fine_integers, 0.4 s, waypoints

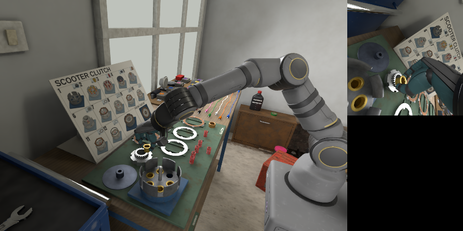R 562 198 914, 1 -21 -98, 100 -2 1, 7, tips 13 25 104, 13 52 105, 5 38 53. Base. Camera 303 620 1279, 35 -82 -45, -90 -42 7
56236,19756,91447,21304,20825,-2092,706,1301,2546,10400,1292,5224,10510,538,3800,5291,0,0,0

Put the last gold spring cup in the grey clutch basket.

49403,21943,92282,24762,16541,-2489,0,1391,3510,10138,1492,4254,10210,534,3751,5350,0,5,-3
